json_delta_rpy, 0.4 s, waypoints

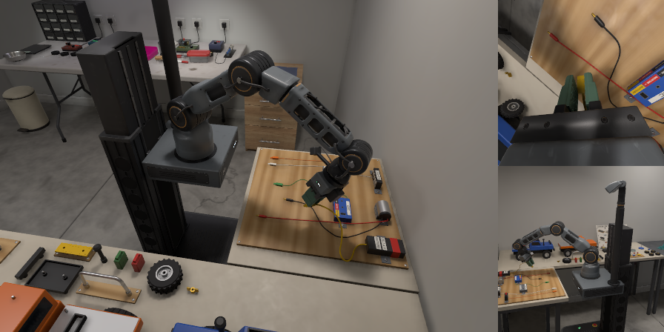R 487 -220 104, -46 4 -88, 65 69 -31, 15. Base. Camera 428 -839 707, -15 76 -63, 98 19 -1

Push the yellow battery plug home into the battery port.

{"arm": {"position": {"x": 51.3, "y": 27.2, "z": 8.3}, "rotation": {"roll": -13.8, "pitch": -16.4, "yaw": -12.3}, "grip": 0.00}}
